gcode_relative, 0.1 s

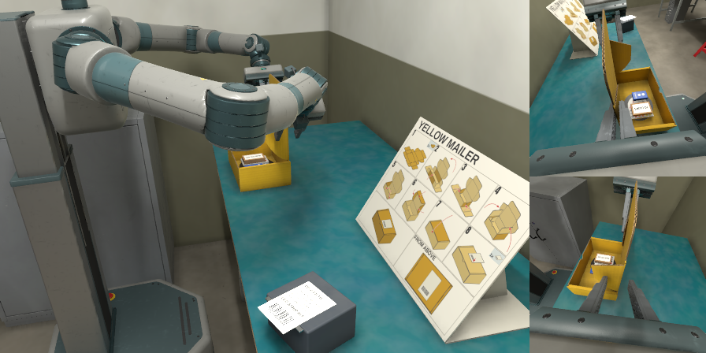R 564 -126 166, 0 71 -71, 100 0 0, 48. L 572 80 168, -1 -71 -71, -100 2 0, 8. Base. Camera 232 -1268 612, 20 88 -44, 97 -24 -5

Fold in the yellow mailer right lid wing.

T1 G91 G1 X0.6 Y8.3 Z-0.2 A-0.1 B0.1 C0.0 S35.8
T2 G91 G1 X0.0 Y0.0 Z0.0 A0.0 B0.0 C0.0 S6.7
